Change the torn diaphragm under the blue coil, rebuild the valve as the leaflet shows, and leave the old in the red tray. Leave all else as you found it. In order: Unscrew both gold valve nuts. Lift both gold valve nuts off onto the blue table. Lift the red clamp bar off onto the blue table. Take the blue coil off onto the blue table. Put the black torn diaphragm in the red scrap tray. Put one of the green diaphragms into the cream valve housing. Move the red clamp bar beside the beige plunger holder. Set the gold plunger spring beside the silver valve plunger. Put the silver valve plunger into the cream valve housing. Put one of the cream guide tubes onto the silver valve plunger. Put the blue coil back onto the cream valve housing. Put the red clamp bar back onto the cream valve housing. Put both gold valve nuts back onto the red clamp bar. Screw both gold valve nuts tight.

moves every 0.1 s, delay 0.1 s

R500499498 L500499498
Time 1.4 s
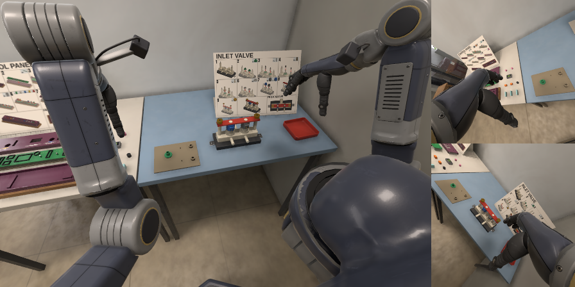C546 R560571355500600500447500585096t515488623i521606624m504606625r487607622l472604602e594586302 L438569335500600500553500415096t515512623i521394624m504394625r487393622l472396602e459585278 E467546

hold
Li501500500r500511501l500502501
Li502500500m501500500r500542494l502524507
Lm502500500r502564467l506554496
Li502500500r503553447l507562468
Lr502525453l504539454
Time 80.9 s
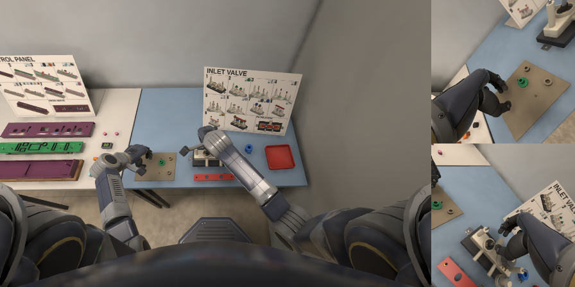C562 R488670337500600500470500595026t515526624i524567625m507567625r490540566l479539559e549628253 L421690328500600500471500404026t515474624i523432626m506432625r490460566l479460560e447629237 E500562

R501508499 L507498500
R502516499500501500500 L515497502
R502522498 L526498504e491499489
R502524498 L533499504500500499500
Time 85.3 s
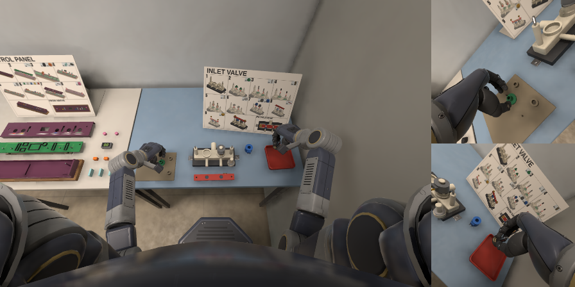C562 R569670334499600500471500596005t516534624i524555625m506554625r490543556l478542551e549629240 L436690330501600500471500404026t515474624i523432626m506432625r490460566l479460560e443628232 E500562

R520540499
R509543499
R502537499
R500526499
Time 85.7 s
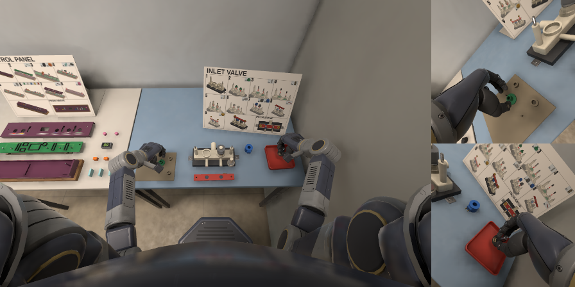C562 R573685334500600500472500596005t516534624i524555625m506554625r490543556l478542551e549629241 L436690330500600500471500404026t515474624i523432626m506432625r490460566l479460560e443628232 E500562

R499513499
R500504498
hold
R500499499
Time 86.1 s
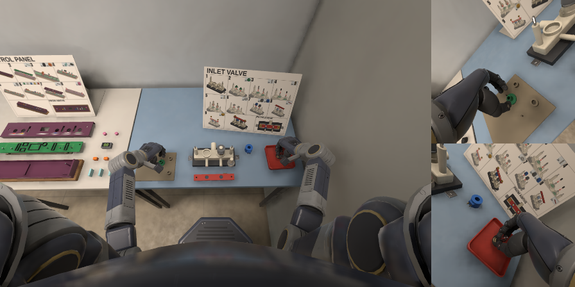C562 R573689334500600500472500596005t516534624i524555625m506554625r490543556l478542551e549629241 L436690330500600500471500404026t515474624i523432626m506432625r490460566l479460560e443628232 E500562

R500500499i499497499 L500500499
R499506500t500509497 L500504499
R499513499501500499500t500508498m500495497 L500509499
R499515499501499498500t500507498i499497499 L499511499
R499514499501500498500t499506499i500498500m500496498 L499510499500500501500
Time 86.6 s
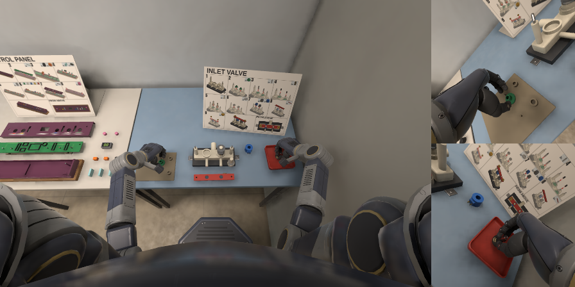C562 R572693334501600501472500596005t516534624i524555625m506554625r490543556l478542551e549629241 L436693330500600500471500404026t515474624i523432626m506432625r490460566l479460560e443628232 E500562

R500508500t499505499i500499500r500499501l501499501 L500506499
Rr500499502
Rl501499502 L500500499
Rt499504499m500497499 Lt500497500i500505500m500505500
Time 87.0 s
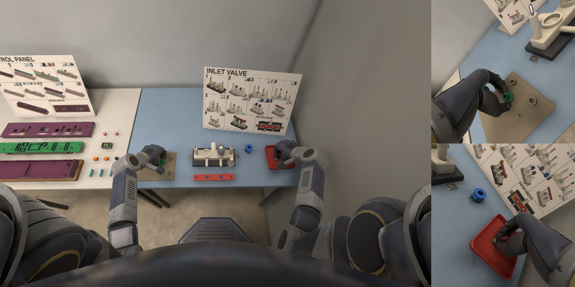C562 R572696334503600501472499596006t516534625i524555625m507554625r490542558l479541553e549629241 L436695330500600500471500404026t515474624i523433626m506433625r490460566l479460560e443628233 E500562

Rt500501500i500499500m500499500r500500499l500501500 Lt500496500
Rt500499500i500501500m500501500l500501499 Li500506500m500506500
Rt500498500i500502500m500502500 Lt500496501i500506500m500506500
Rt500497500i500504500m500503500 Li500506500m500506500
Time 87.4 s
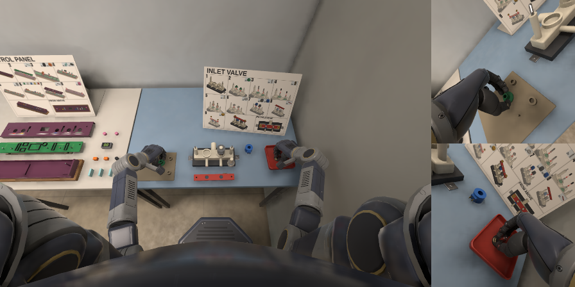C562 R572696334503600501472499596009t516532625i524556626m507555626r490542557l478542552e549629241 L436695330500600500471500404016t515470624i523439626m506439626r490460566l479460560e443628233 E500562

Rt500496500i500505500m500504500 Lt500496500i500506500m500506500
Rt500493500i500510500m500512500r500500503l500498503 Lt500494500i500506500m500506500
Rt500496500r500499504l500499503 Lt500494500i500506500m500506500
Rt499498500m500507500l501498505 Lt500497499i500502499m500502499
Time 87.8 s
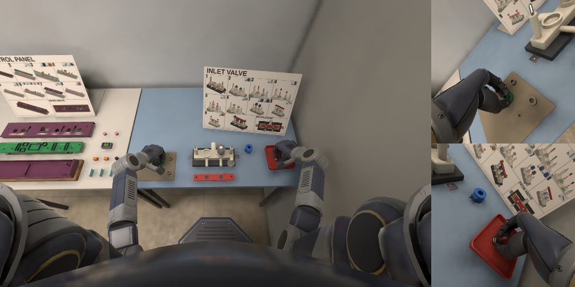C562 R572696334503600501472500596024t516526625i524565626m507565626r490542559l478540554e549629241 L436695330500600500471500404007t515467625i524445626m506445626r490460566l479460560e443628233 E500562

Rr500497504l500500503 Lt500493497i499503498m500503497r500500498l500500499
Rr500498504l500500503 Lt500491496r500500497l501500497
Rl500500502 Lt500490497i499504499m500505498
R500498499r500500502 Li499505499r500500497
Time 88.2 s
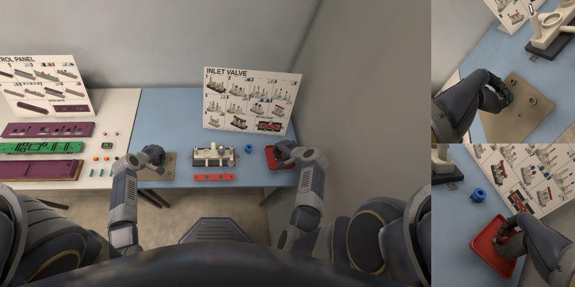C562 R572696334503600501472500596026t515526625i524567626m507567626r490539564l478540558e549629241 L436695330500600500471500404006t516466624i524445626m507445625r490460564l479460557e443628233 E500562

R500488499 Lt500492498r500500497l500500498
R500477499r500501501l500500501
R499473499r500501501 Lr500500497l500500498
R499475499r500501501
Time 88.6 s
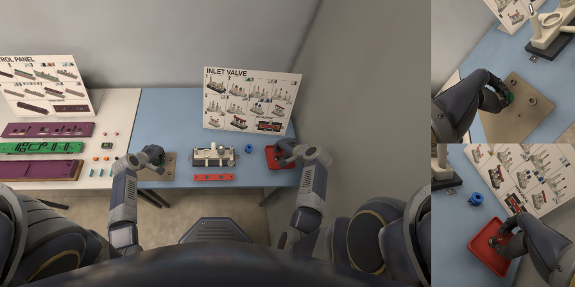C562 R572688334503600501472499596026t515526625i524567626m507567626r490540565l478540559e548629240 L436695330500600500471500404005t516466624i524446626m507445626r490460561l479460555e443628233 E500562

R500485499l501499501 L500495499r500499498l500499498
L500490499
L500488499
L500489499r500499499l500499499
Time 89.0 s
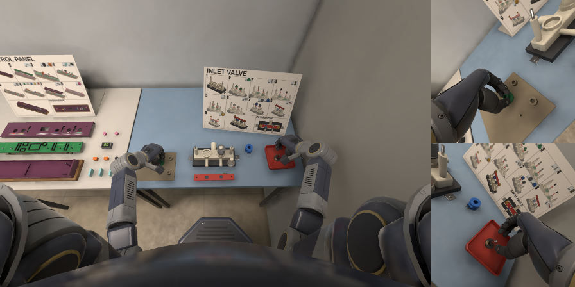C562 R572684334503600501472499596026t515526625i524567626m507567626r490540566l479539560e548629240 L436692330500600500471500404005t516466624i524446626m507445626r490459559l478459553e443628232 E500562

L500493500
hold
hold
hold
Rt500499500i499502501m500500499
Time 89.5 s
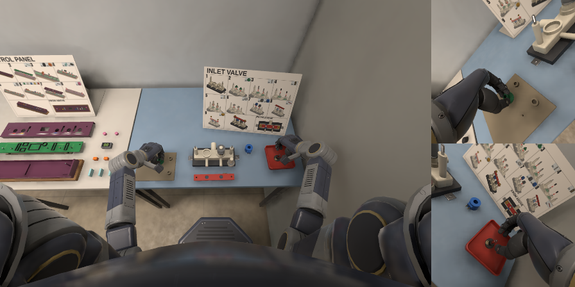C562 R572684334503600501472500596026t515526625i524567626m507567626r490540566l479539560e548629240 L436691330500600500471499404005t516466624i524446626m507445626r490458558l478459553e443628232 E500562

Rt500491501i499511502m499492494
Rt500477502i497525502m498479476
Rt500467499i496532498m499477460
Rt500470497i494527496m499486459
Ri497515496m501496473
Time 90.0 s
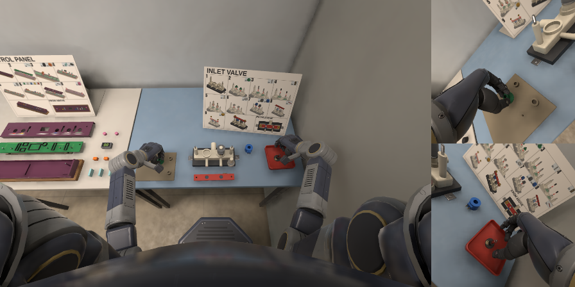C562 R572684334503600501472499596054t515500626i521595627m505544594r490540566l479539560e548629240 L436691330500600500471500404005t516466624i524446626m507445626r490458558l478459553e443628232 E500562

Ri496506498m501501488
hold
hold
R494496494500503501500t501508501i499496501 L500489499
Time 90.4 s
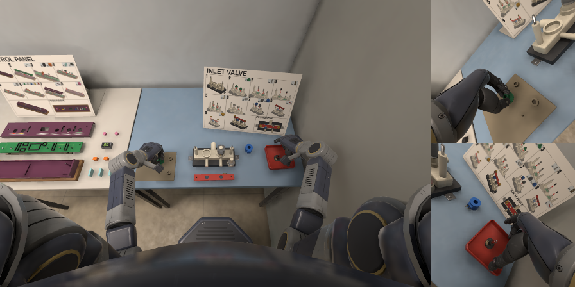C562 R572684334503600501472500596072t515488623i516606624m506544575r490540566l479539560e548629240 L436691330500600500471500404005t516466624i524446626m507445626r490458558l478459553e443628232 E500562

R487492488500508501500t500516501i499488501 L500477499
R479489482500513501500t500516499i499489501 L500465498
R475487479500516501500t500512494i500486496 L502457498
R475490480500517501500t500512487i500487488 L512455500
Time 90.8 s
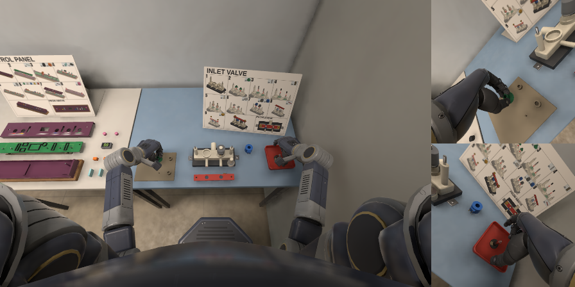C562 R564680327501600501489499599048t515505622i515592625m506544575r490540566l479539560e546628228 L436676330500600500471500404005t516466624i524446626m507445626r490458558l478459553e442628230 E500562

R477494483500518501500t501510485i501486483e493493473 L523461503
R479499485500518501500t501510488i501490487 L534473505
R481503487500518501500t501512493i501490493 L543485506
R481506488500518501500t501510497i501490498 L548494506
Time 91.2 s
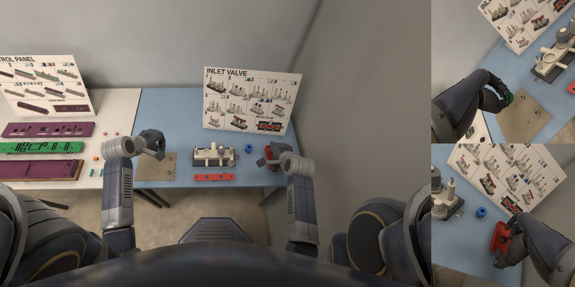C562 R555679321500600500516500599026t516518607i516576608m506544575r490540566l479539560e543625217 L450664332499600500471499404005t516466624i524446626m507445626r490458558l478459553e442628232 E500562

R482506488500518500500t501505499i501495499 L549498506
R483507488500518500500i500495500 L548500506
R484507489500517500500t500499500i500498500 L548500506
R487505492500514500500 L548504505
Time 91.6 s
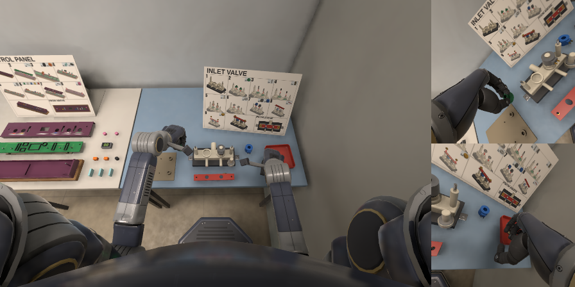C562 R548682317500600500539500592018t517524606i517569608m506544575r490540566l479539560e541623214 L469664334499600500471499404005t516466624i524446626m507445626r490458558l478459553e443629237 E500562

R491503494500510500500 L546510505
R495502496500505500500t500502499i501497499m500500498r500500499l500500498 L537522504
Rt500503500i500499500m500500499r499500500l500500499 L526532503
Rt500502500i500498500 L513531500
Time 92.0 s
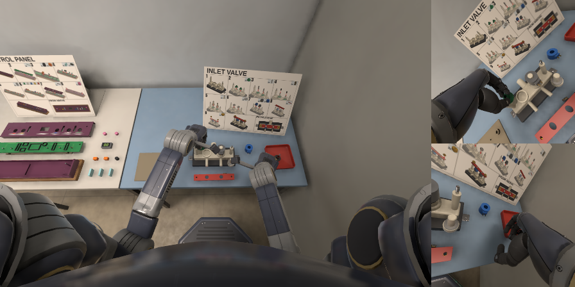C562 R544683315500600500550499587016t517524606i517567607m506544574r490540565l479539559e540623213 L487671336499600499471499404005t516466624i524446626m507445626r490458558l478459553e445629242 E500562

R500499499t500501501i499501501m500500501r500500501l500500501 L504523499
Ri500501500 L500513499
hold
hold
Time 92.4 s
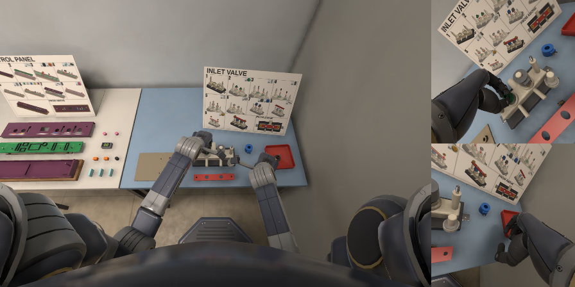C562 R544683315500600500550500587015t517526607i517568608m506544574r490540566l479539560e540623214 L489680337499600500471499404005t516466624i524446626m507445626r490458558l478459553e446629242 E500562

hold
R503498499500496500500 L500502498502500498500
R506496499500492500500 L499505497503500497500
R508493499500488500500 L499506497
